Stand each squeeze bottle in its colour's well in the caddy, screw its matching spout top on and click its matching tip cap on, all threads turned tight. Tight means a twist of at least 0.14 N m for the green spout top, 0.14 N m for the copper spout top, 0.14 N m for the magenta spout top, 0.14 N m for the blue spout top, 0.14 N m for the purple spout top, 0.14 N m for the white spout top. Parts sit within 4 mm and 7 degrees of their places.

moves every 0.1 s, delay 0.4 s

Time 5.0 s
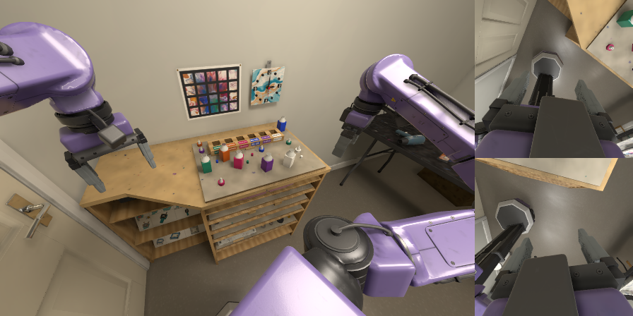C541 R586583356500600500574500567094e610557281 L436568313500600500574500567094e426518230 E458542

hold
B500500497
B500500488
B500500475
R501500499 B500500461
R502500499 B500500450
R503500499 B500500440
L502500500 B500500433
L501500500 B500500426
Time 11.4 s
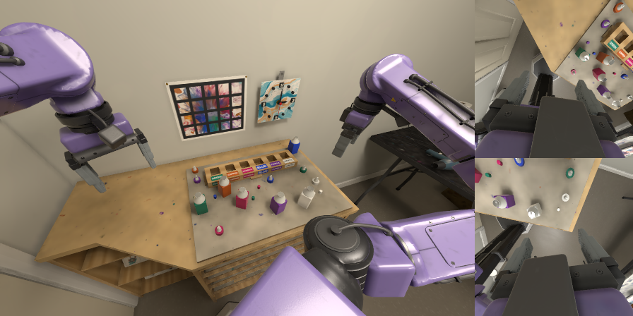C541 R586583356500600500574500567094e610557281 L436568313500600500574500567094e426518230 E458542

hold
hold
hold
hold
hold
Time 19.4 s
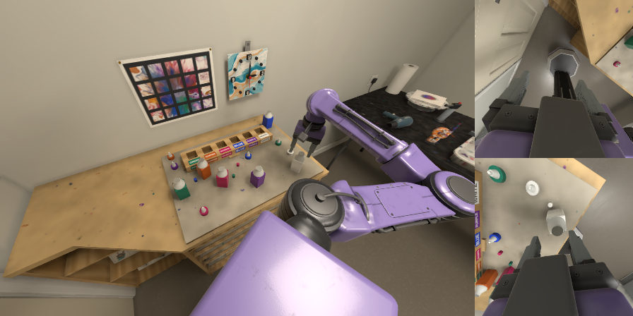C548 R562619365500600500589500455058e604577293 L406566241500600500561500579094e405532160 E448548

hold
R500510500500501500500
R500520500500502500500
R500531500e499517498
R500536500500502499500e499520497
R500534500
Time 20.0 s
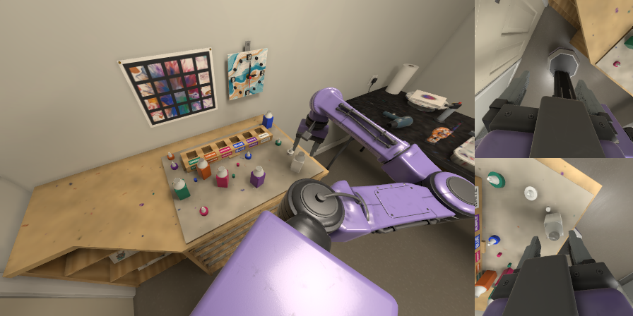C548 R565619366500600500590500456058e604578293 L406566241500600500561500579094e405532160 E448548

R500527499
R500517500500500500500
R500509500
R500504500
hold
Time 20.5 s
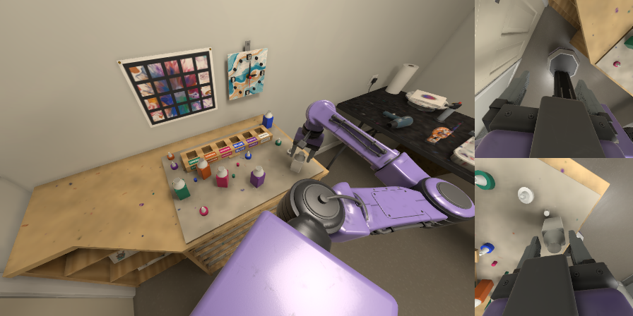C548 R565630366500600500589500454058e604583292 L406566241500600500561500579094e405532160 E448548

hold
R500500500500500500482
hold
hold
hold
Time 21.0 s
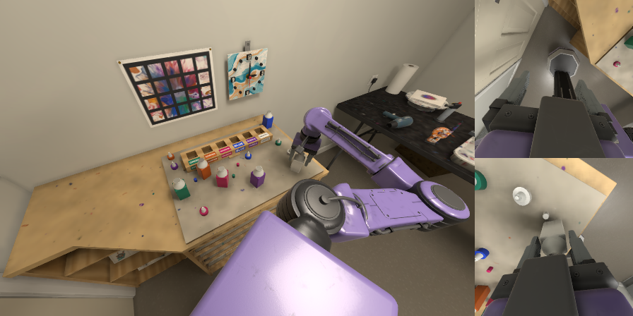C548 R565634366500600500589500454058e603586292 L406566241500600500561500579094e405532160 E448548

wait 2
R497488503500497500500
R493477508500494500500
R484470519500488500500e497488529
R475471530500482500500e492491544
R469476540500478500500
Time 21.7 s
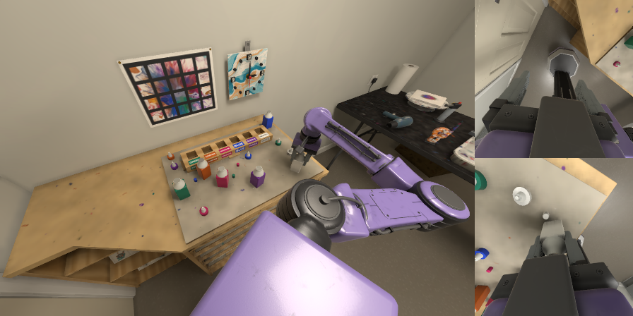C548 R565634366500600500589500454043e603586292 L406566241500600500561500579094e405532160 E448548

R466481546500477500500
R465486548500477500500
R465488548500476500500
R466491548501476500500 L500500499
R466493549501476500500
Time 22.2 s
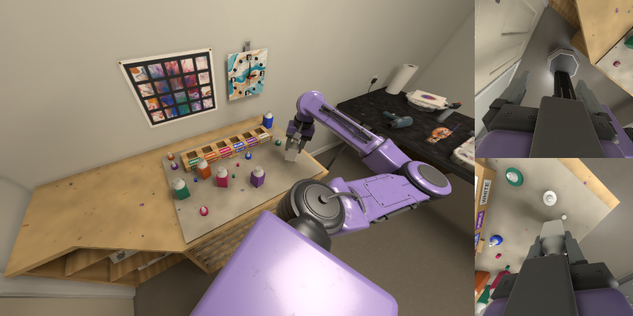C548 R557624376500600500596500474043e602582304 L406567241500600500561500579094e404532160 E448548

R467496550501476500500
R468498551501476500500
R469501551501476500500
R470503551501477500500
R472504548501478500500
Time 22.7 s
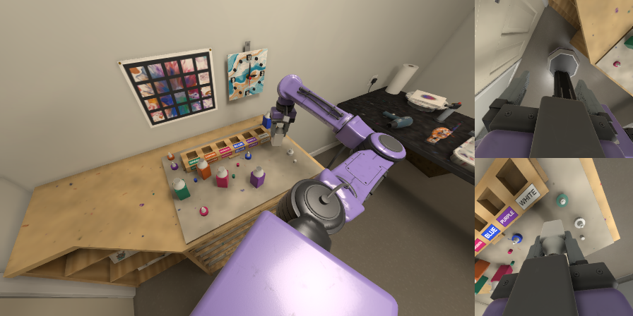C548 R543620396500600499600500507043e591579326 L406567241500600500561500579094e404532160 E448548

R475505543501481500500
R483503530501487500500
R492502516501493500500
hold
hold
